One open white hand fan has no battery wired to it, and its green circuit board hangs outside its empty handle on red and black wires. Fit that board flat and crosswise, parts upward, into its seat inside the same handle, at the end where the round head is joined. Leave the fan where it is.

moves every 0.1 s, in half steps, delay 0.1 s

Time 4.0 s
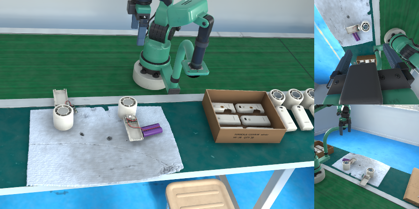C540 R508633473500600500478500598076

hold
R482520498500496500500
R455552495500490500500
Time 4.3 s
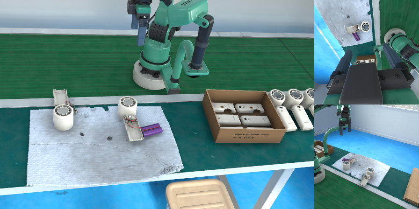C540 R507633473500600500478500597076

R437574493500486500500
R432578493500484500500
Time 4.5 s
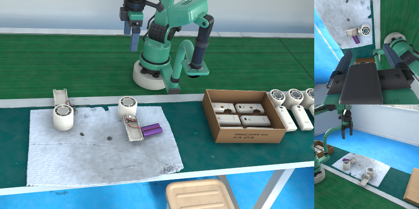C540 R502640473500600500473500596076

R432578493500484500500
R431578492500484500500
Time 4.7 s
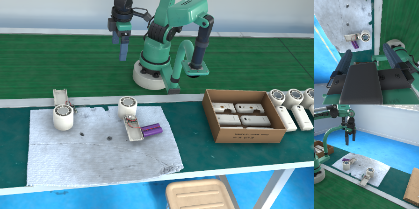C540 R496646472500600500469500595076

R431578492500484500500
R432576493501484502500
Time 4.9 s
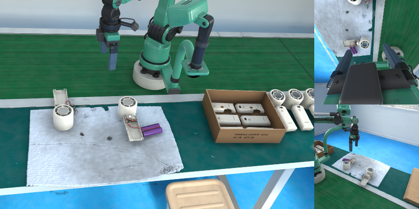C540 R487657471501600500462500593076

R434576492499484503500
R433578491498484501500
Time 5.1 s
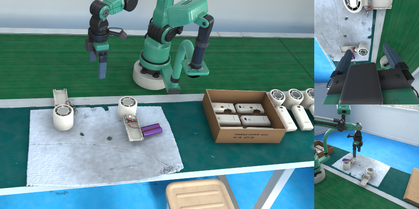C540 R480665470500600500457500590076

R434576492500486500500
R434574492500486500500
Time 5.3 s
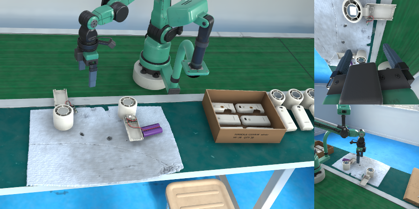C540 R473674469500600500452500588076

R448560495500488500500
R463540496501492502500
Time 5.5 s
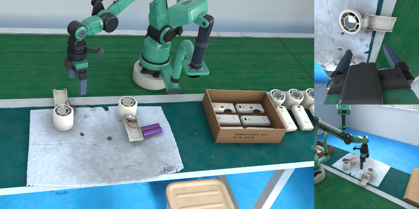C540 R466681469501600500447500585076

R479522498501496502500
hold
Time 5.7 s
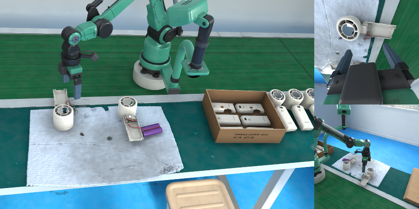C540 R463684469500600500446500584076

hold
hold
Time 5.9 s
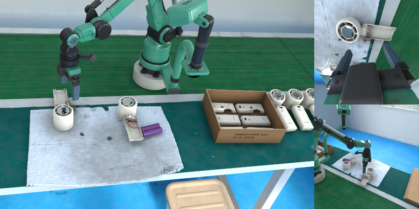C540 R462685468500600500445500584076

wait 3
R504506499502520510460
R507512500508542522460
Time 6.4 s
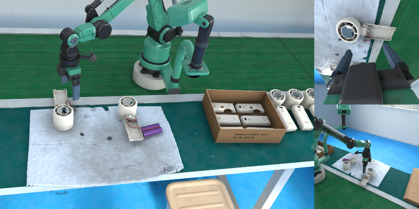C540 R462685468500600500445500584076

R509514499509552528460
R509512499506552530468
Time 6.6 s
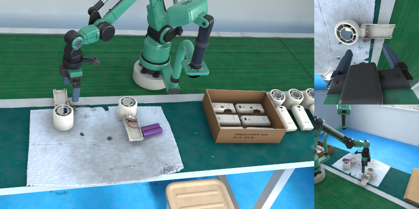C540 R463687468493600504458494591063

R509512499503552529500
R509512499502550530500
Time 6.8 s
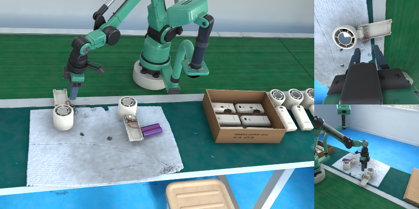C540 R464688468483598509477488597031

R509514499498550533500
R509514499496550532500
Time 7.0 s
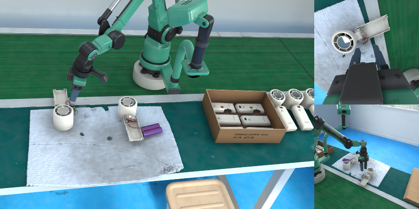C540 R465689468474596513497485599031

R507512500494548533500
R507512500494546533500
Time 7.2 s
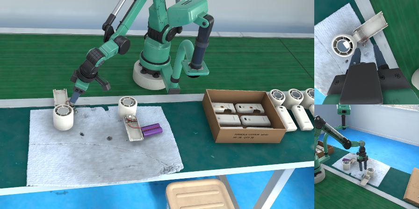C540 R466691468465592517517488598031

R507510500493536529500
R504508499493526522500
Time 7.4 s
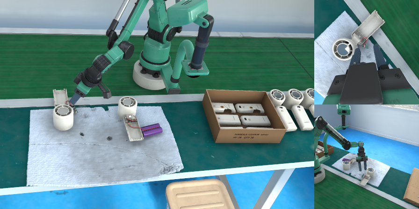C540 R467692468457588522534493594031

R503504501495514511500
hold
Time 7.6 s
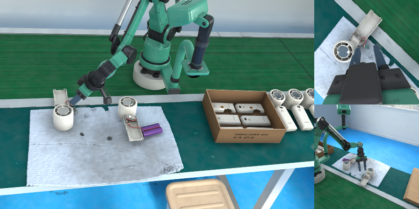C540 R467693468452584524544499590031

hold
R502500499500500500500
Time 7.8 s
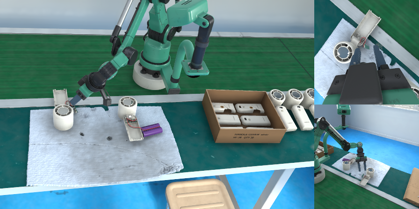C540 R467693468452584525546500589031

hold
hold
hold
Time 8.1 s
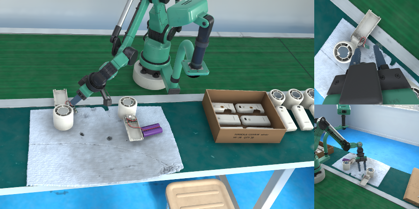C540 R468693468451584525546500589031

R497508502
R495518503
R494522502
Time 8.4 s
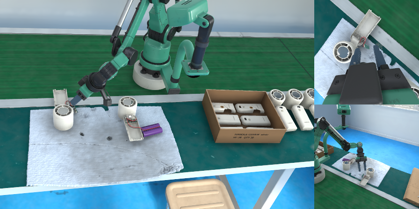C540 R467694468452584525546500589031

R494520502
R495518503
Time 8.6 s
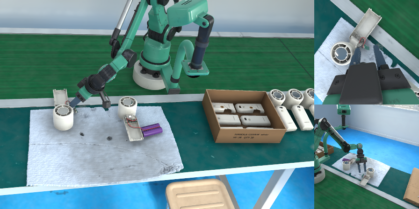C540 R467696468451584525546500589031

R495518503
R497514502
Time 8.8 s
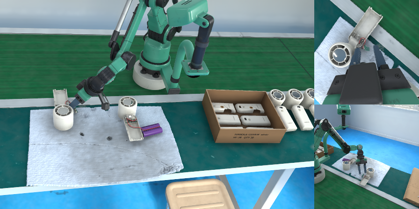C540 R466698469451584525546500589031

R497510499
hold
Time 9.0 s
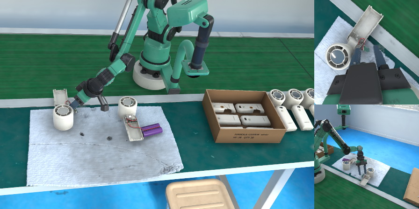C540 R466700469452584525546500589031

hold
R500500500500500500497
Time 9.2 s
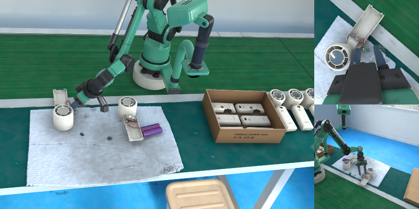C540 R466700469452584525546500589031

hold
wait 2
R500500500500500500497
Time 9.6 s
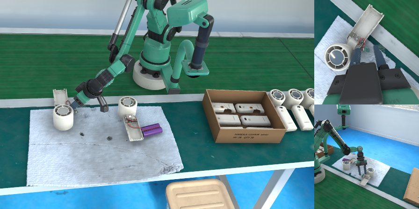C540 R465700469452584525546500589028

hold
R500500500500500500497
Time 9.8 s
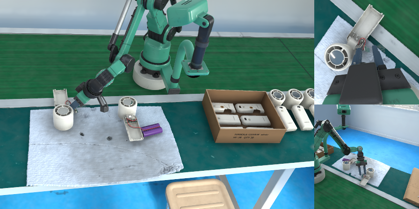C540 R465700469452584525546500589025

hold
R500500500500500500497
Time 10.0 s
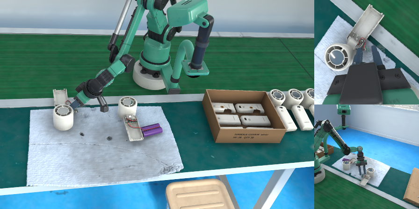C540 R465700469452584525546500589022

hold
R500500500500500500497
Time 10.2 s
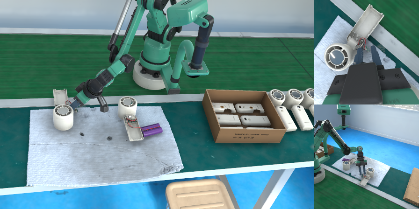C540 R465700469452584525546500589019

hold
R500500500500500500497
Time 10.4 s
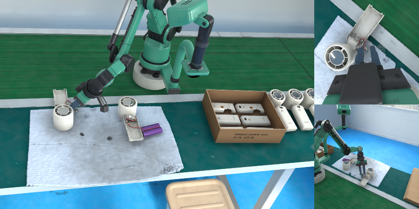C540 R465700469452584525546500589016

hold
R500500500500500500497
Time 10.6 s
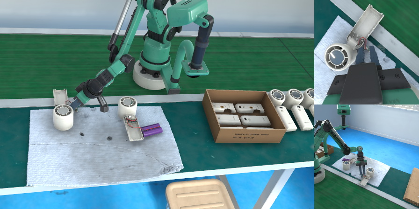C540 R465700469452584525546500589013

hold
R500500500500500500497
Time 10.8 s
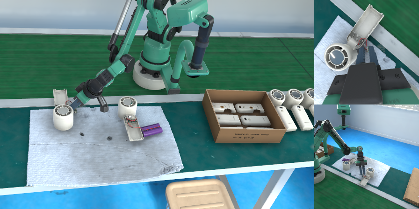C540 R466700469452584525546500589011

hold
R500500500500500500497
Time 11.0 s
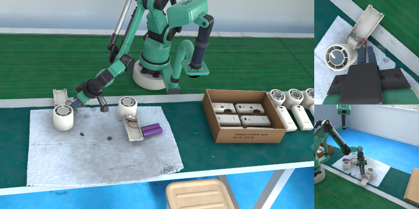C540 R466700469452584525546500589006

hold
hold
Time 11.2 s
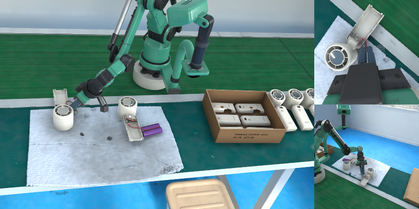C540 R466700469452584525546500589004

hold
R501496502495500486500
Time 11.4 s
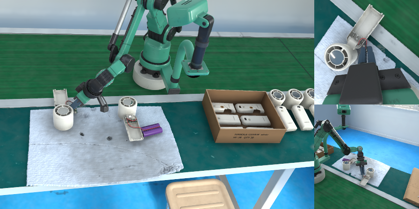C540 R466700469452584525546500589003

R501490502489500471507
R499486503486496466500
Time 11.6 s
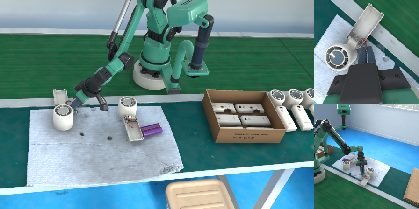C540 R466700469457588523546499589003

R497484502486492469500
R496482501488486472500
